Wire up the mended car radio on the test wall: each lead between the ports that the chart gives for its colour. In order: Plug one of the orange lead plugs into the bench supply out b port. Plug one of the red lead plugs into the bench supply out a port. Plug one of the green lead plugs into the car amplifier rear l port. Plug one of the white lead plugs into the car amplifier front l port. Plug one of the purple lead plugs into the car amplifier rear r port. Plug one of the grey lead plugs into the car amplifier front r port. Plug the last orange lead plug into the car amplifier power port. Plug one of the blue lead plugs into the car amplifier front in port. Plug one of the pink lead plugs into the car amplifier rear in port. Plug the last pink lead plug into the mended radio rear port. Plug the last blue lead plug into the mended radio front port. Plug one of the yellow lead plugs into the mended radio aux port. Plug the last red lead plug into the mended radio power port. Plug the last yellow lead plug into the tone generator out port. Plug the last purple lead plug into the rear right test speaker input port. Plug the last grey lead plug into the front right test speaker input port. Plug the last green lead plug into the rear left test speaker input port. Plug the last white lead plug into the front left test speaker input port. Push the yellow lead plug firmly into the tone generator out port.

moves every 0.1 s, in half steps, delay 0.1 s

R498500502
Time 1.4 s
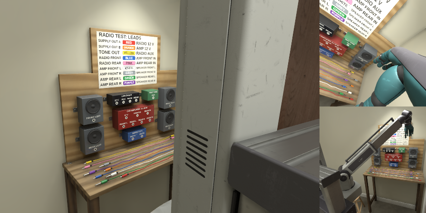C514 R554502538500600500448500585093t515490622i521603619m504605623r487605619l472601598e568467497

hold
R496500500 B500499500
R494500498 B500498500
R494500498 B500497500
R492500498 B500496500
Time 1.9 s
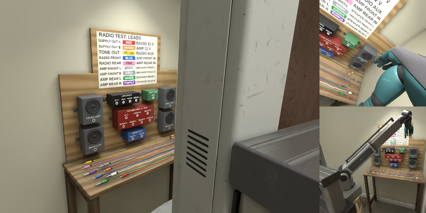C514 R554502538500600500448500586093t515490622i521603619m504605623r487605619l472601598e568467496

R490500495 B501495500
R490500495 B501494500
R488502495 B501494500
R486500493 B500493500
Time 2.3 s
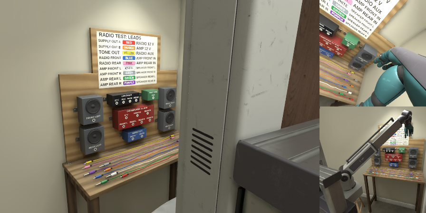C514 R554502538500600500448500586093t515490622i521603619m504605623r487605619l472601598e568467496

R484500491 B500492500
R485500489 B501491500
R482502491 B501490500
R480502491 B501489500
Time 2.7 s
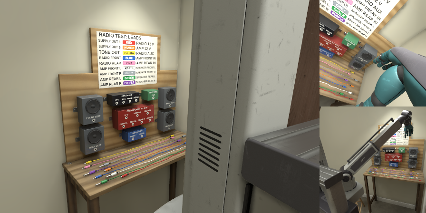C514 R554502538500600500448500585093t515490622i521603619m504605623r487605619l472601598e568468496

R481500489 B501488500
R481500487 B501488500
R479500487 B501488500
R477500487 B501487500
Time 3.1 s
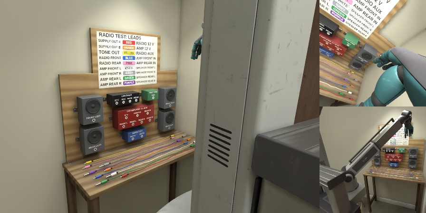C514 R554502538500600500448500586093t515490622i521603619m504605623r487605619l472601598e569468496

R475500485 B502486500
R477500485 B502485500
R475500485 B501485500
R475500485 B501485500
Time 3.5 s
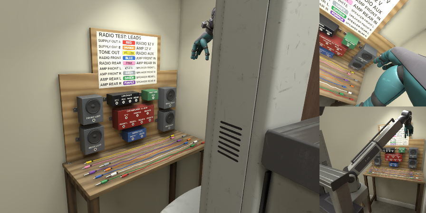C514 R554502538500600500448500586093t515490622i521603619m504605623r487605619l472601598e569468497

R473500482 B501484500
R473502482 B501484500
R473500482 B502484500
R471500482 B502484500
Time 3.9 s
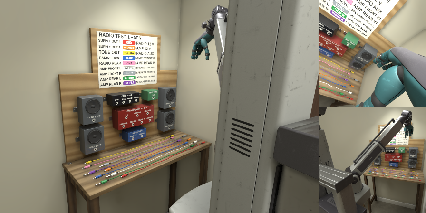C514 R554502538500600501448500586093t515490622i521603619m504605623r487605619l472601598e570468497

R471500484 B501483500
R471500480 B501483500
R473500481 B502483500
R473500482 B502483500
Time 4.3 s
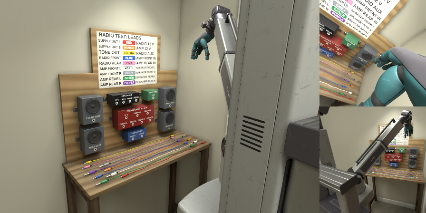C514 R554502538500600501448500586093t515490622i521603619m504605623r487605619l472601598e571469497

R471502484 B501483501
R471502482 B501483501
R473500481 B502483500
R473500482 B502484499
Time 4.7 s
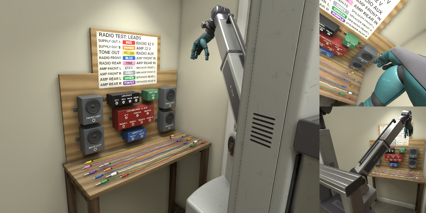C514 R554502538500600501448500585093t515490622i521603619m504605623r487605619l472601598e571469497

R473500484 B501484500
R473500482 B501484500
R475500483 B501485500
R475500485 B501485500
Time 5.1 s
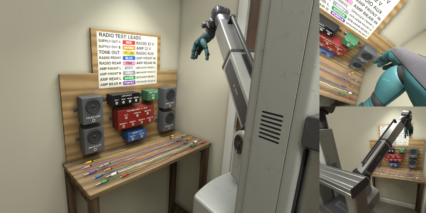C514 R554502538500600501448500586093t515490622i521603619m504605623r487605619l472601598e573469497

R475500485 B502486500
R477500485 B502486500
R477502487 B501486500
R479500487 B501487500
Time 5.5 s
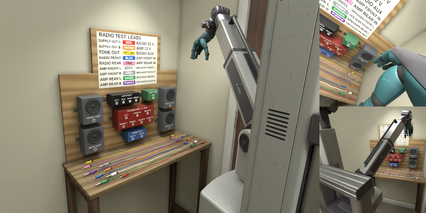C514 R554502538500600500448500586093t515490622i521603619m504605623r487605619l472601598e573469498

R481500487 B501488500
R479500489 B501488500
R482500491 B501489500
R484500491 B501490500
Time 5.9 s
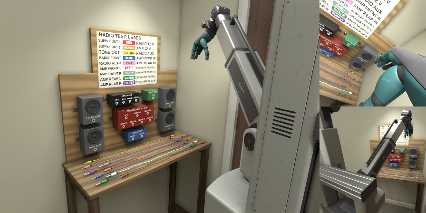C514 R554502538500600500448500586093t515490622i521603619m504605623r487605619l472601598e574470498

R484500491 B501491500
R484500491 B501492500
R486500493 B500492500
R488500493 B500493500
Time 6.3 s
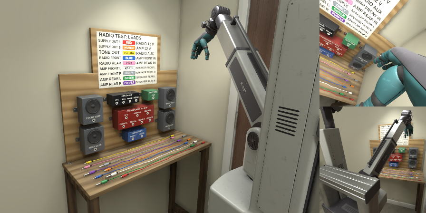C514 R554502538500600500448500586093t515490622i521603619m504605623r487605619l472601598e575470498

R490500495 B501494500
R490502497 B501495500
R492502500 B500496500
R494500498 B500497500
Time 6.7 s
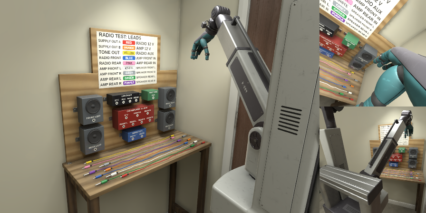C514 R554502538500600500448500586093t515490622i521603619m504605623r487605619l472601598e575470499

R496500498 B500498500
B500499500
R498500502
R498500502
hold
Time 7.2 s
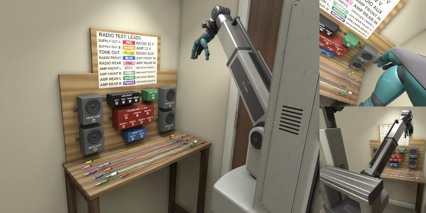C514 R554502538500600500448500585093t515490622i521603619m504605623r487605619l472601598e575470498

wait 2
Ri499500500m500491501r500497501
Ri497500500m500472498r500478503l501490505
Ri495500500m501447483r501450493l503466506
Rm502445468r503435467l507442491
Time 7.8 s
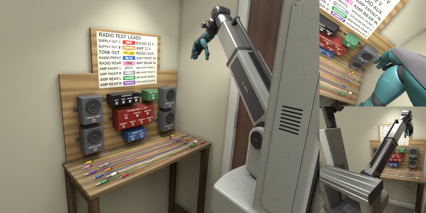C514 R554502538500600500448500585093t515490622i520603619m504593624r487599621l472599600e575470498

Ri497500500m502463468r503453460l508447473
Rr502478467l504468472
Rm501495491r501495488l504488478
Rr501499497l503496490
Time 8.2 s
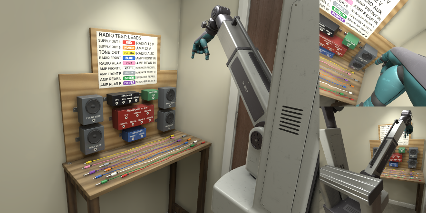C514 R554502538500600500448500585065t515490622i515603619m506538589r491533582l479535579e575470498

R500504504t500503500i500498501r501499497l502498494
R500514508500504500500t500506500i500495502
R499528514500510502500t500509500i500492502l501500499
R499546520498518502500t500510500i500491502
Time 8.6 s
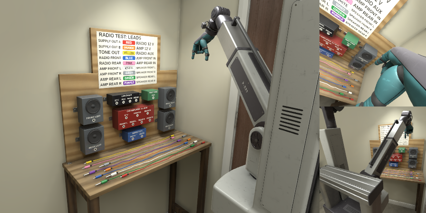C514 R554504539500600500450499587059t515495622i515600620m506536587r492531579l481532571e575473499

R501560524498524502500t500509498i500491499
R500572528498530504500t500511491i500491495
R500576530498534504500t500511487i500491490
R498572530498536504500t500509488i500491486
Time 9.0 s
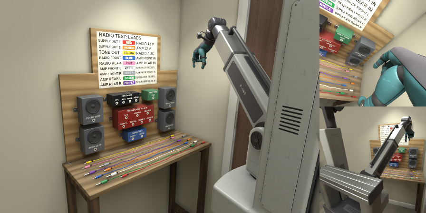C514 R554518544497600499468500595038t515509617i515587618m506536587r492531579l482533571e572486501

R498566528500536504500t501508492i501490489
R501564526500536504500t501509495i501490494
R501562524500536504500t502510496i502490498
R499556522500536504500t501510497i501490499
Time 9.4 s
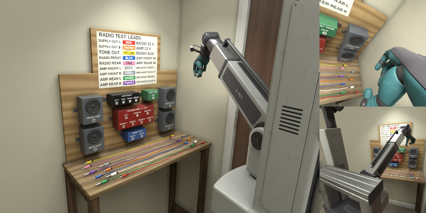C514 R554533550493600499496501600021t516520606i517575606m507536587r492531579l482533571e567499503

R499554522500536504500t501504499i501495500
R499556522500536504500t500503500i500496500
R499554520502536504500i500498500
R499552520502536504500t500502500
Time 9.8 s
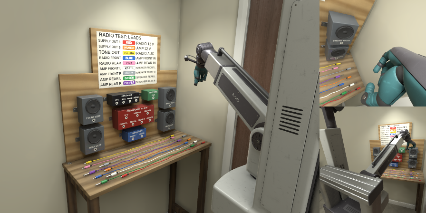C514 R553546554489599501524502597010t517527604i518567605m507536587r492531579l482533571e562509505

R501552520502536504500t500499499i500499499
R501552522502536504500t500505498i501493497m500499498r500499497l501499498
R499550520502534504500t500501500i500499500m499500500r500500499l501500500
R499548520502536504500t500503499i500497499m500500499r500500499
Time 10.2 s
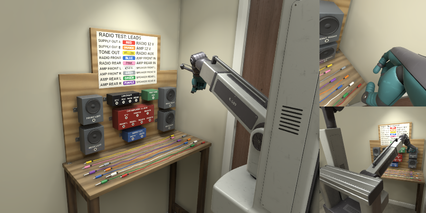C514 R553557559487599506550502587005t517530603i518563604m507536586r492531578l482532570e557519509

R499550520502536504500t500500501i499503502m500501501l500501501
R499550520502536504500
R499548518504536504500t500499501m500500501
R499548518504536504500i500501500
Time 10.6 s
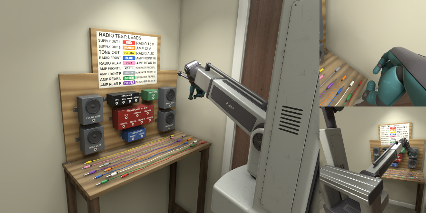C514 R553568563485598512572502570005t517530604i518565605m506537587r492531578l482533570e551528514

R499550520504534502500
R499550520504534502500
R499550520504536502500
R499552520504536502500
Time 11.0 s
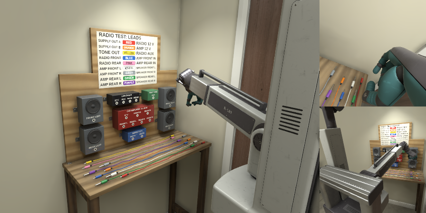C514 R553579567487597519588503548006t517530604i518565605m506536587r492531578l482533570e546538520

R497552520504536502500
R499552520504536502500
R499554522504536502500
R499556522504536502500
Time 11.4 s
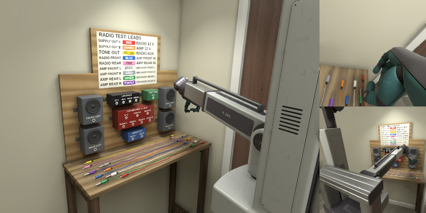C514 R553590571491597524597503525006t517530604i518565605m506536587r492531578l482533570e541545526

R499556522504534502500
R499558522504536500500
R499560522504536500500
R499564524506536500500
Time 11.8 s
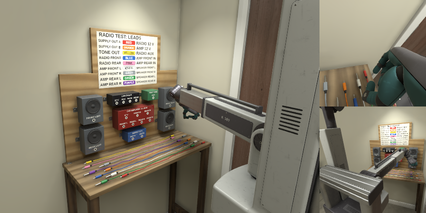C514 R552602576497596529600504498006t517530604i518565605m506536587r492531578l482533570e536556535

R501570524506536500500
R499574526504534500500
R499576526504534500500
R499572522504530500500
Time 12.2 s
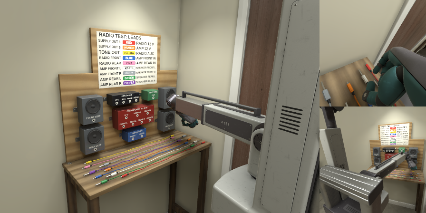C514 R552620582507594533594505468006t517530604i518565605m506536587r492531578l482533570e531574550

R501562518502524498500
R499544514502516500500
R500528508502510500500
R500512502500504500500
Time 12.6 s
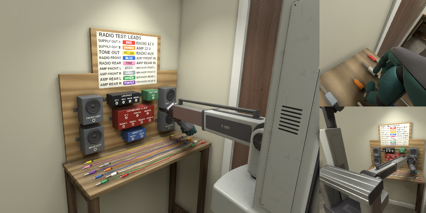C514 R552632586513593534588505452006t517530604i518565605m506536587r492531578l482533570e530584556

hold
hold
hold
R502512508500496500500t500499500i500501500
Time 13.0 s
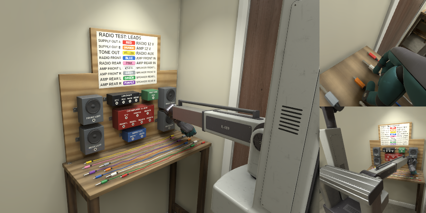C514 R552633586513593534587505451006t517530604i518565605m506536587r492531578l482533570e530584556

R505524516500494500500
R507536524500490500500
R507542524500490500500
R503540516500494500500
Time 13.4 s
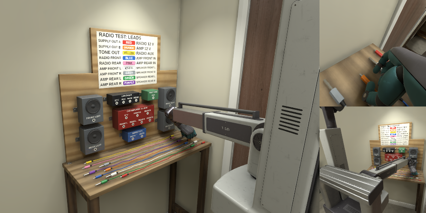C514 R553639590512593534590505457007t517529604i518566605m506536587r492531578l482533570e530588558

R502532506500496500500
R502520502
R500512500
R500512502
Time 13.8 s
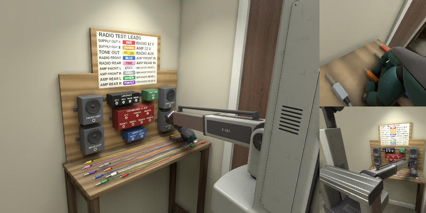C514 R554644591511593535591505459006t517529604i519565603m506536587r492531578l482533570e531594559

Rt500502500i499500502
Rt500505500i500497501
hold
Rt500504500i500497501
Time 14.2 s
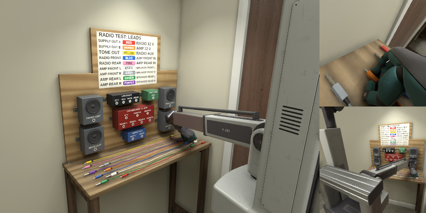C514 R554645591511593535591505459002t518532604i519562603m506536587r492531578l482533570e531594559

Ri500497501
R500508502t499503501i500497501
Rt499501500i499501501
Rt500510495i501492495m500499498r500499498l501499499
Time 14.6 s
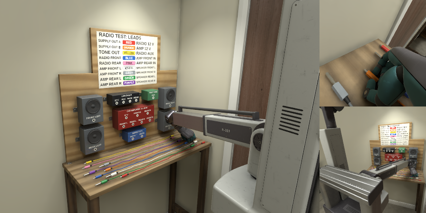C514 R554645591511593535591505459000t518534604i519560603m506536587r492531578l482533570e531594559

Rt502520487i504482487m500498496r500499496l501499496
Rt504526481i506477480m500498496
Rt504524483i506479482m500498496r500499496l501499496
Rt504527481i505478482m500498496r500499496l501500496
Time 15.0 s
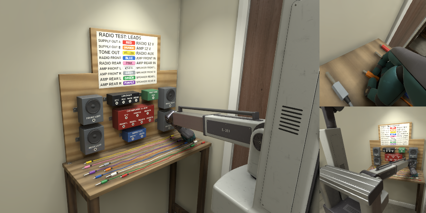C514 R554645591511593535591505459000t518537602i520556601m507534583r492530575l483531566e531594559

Rm500498496r500499496l501500496
Rt504526480m500499496r500499496l501500496
R502504500t504526479m500499496r500499496l501500496
R502496502i506477480m500499496r500499496l501500496
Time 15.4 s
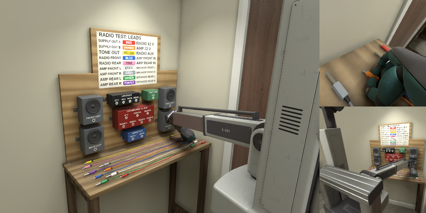C514 R554645591511593535591505459000t518538603i520557602m507532578r492529570l484531560e531594559

R502484502t504526478m500499496r500499496l500500497
R502470498t504524479i505478481m500500496r500500496l500500498
R504462496t504521483i505481485m500500496r500500496l500500498
R504462496t503517487i503484489m500499496r500500496l500500497
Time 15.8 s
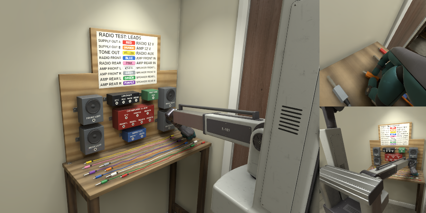C514 R554639591511593535591505459000t517538604i519557602m507532573r492528565l483531556e531589559

R504468498t503513491i503488493m500500496r500500496
R502482500t503512491i502489493l500500499
R502494500m500501499r500501499l500500501
hold
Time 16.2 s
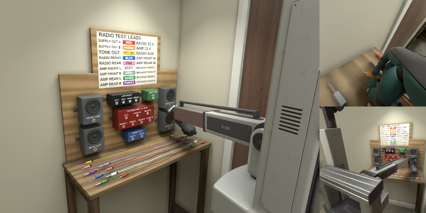C514 R555635590511593535591505459000t518538604i520557603m507532569r492528563l483531554e532585558

hold
Ri501488492l501500502
R498498500
R492494496500498500500
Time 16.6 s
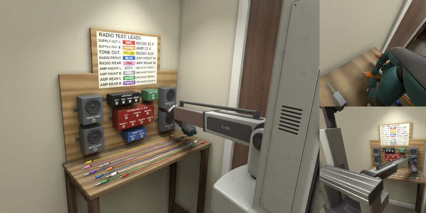C514 R554634590511593535591505459000t518538604i521557603m507532569r493529563l483531556e532585558

R483488489500492500500
R467482480502486500500
R451480471502480500500
R438480463502472498500
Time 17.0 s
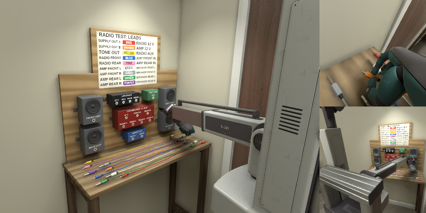C514 R547631586507593537595505468000t518538604i521557603m507532569r493529563l483531556e527582550

R430484458502466498500
R430490458502466498500t503514490i501487491m500501501
R434494460502464500500
R436496462502464500500t503512491i501488492
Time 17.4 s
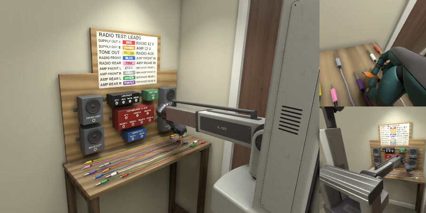C514 R531628577498592539600504495000t518538604i519557603m507533570r493529563l483531556e517580534

R440498465504464500500i502488493
R440500467504464500500
R442500469502464498500t503514490i502487491
R440500469502464498500t502512492i501488492
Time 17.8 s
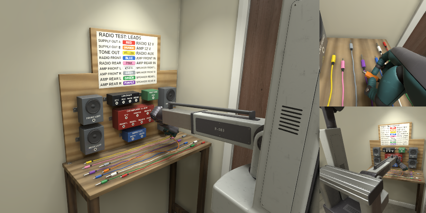C514 R519628570490591540598503519000t518538603i520557603m507533570r493529563l483531556e513580523

R438502469502464500500
R436504468502464500500
R432504468504464500500i501488492
R428504470504464500500t503516489i501485490
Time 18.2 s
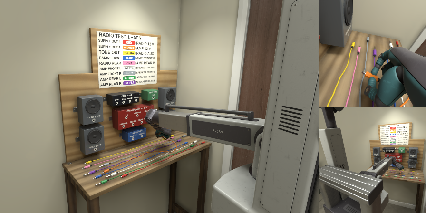C514 R502628562479591537588501548000t518538604i520557603m507533570r493529563l483531556e506582508

R423508474502466500500t503514490i502487491
R427510480502472500500t503517488i503485490
R437510489502476500500t503520485i504483487
R452508495500482500500t503519486r499500499l500500501
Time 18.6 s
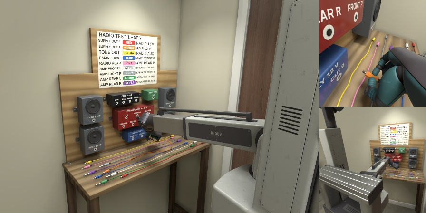C514 R486630557472590533575499567000t518538604i519557603m507533570r493529563l483531556e499584501

R470506500500490500500t504520485
R486504501t503516489i503486491m500499499
R498502502500498502500t502513492i502489494l501500500
Rt502513491l501500501
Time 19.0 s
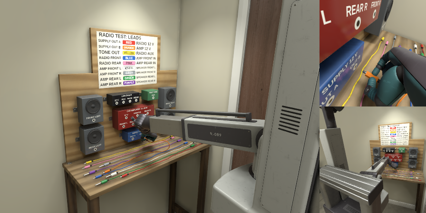C514 R481631556471590532571498570000t519538604i519557603m507532570r492529563l483531556e496585501

Ri502489493
hold
hold
Ri501488492m500501501
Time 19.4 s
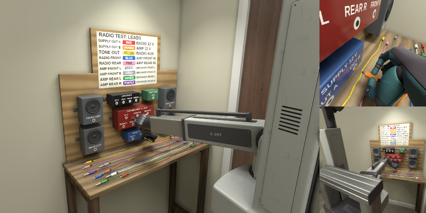C514 R481631556470590532571499570000t519538604i521557603m507532569r492529563l483531556e497585501

R502500502
hold
R502500502
hold
